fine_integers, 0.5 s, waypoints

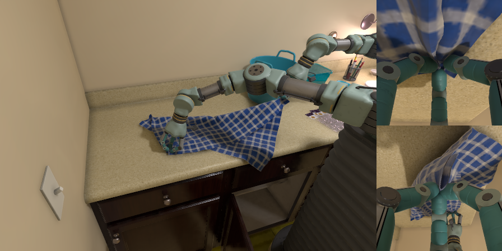R 460 185 189, 4 40 -91, -81 54 20, 0, tips 0 -9 144, 6 6 144, -4 2 143. L 437 724 15, -3 31 -95, -81 -56 -16, 7, tips 0 14 143, 9 -6 143, -9 -5 143. Camera -286 857 674, 77 -23 -59, -28 -96 1
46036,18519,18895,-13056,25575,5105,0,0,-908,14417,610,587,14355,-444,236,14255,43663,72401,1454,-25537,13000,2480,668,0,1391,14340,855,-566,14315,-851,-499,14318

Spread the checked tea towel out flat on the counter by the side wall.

46069,18569,18877,-13058,25578,5103,1092,0,756,13395,-1385,-746,12741,1447,-856,12729,43794,72321,2498,-25544,13006,2445,0,0,947,14299,226,-184,14082,-236,-113,14071
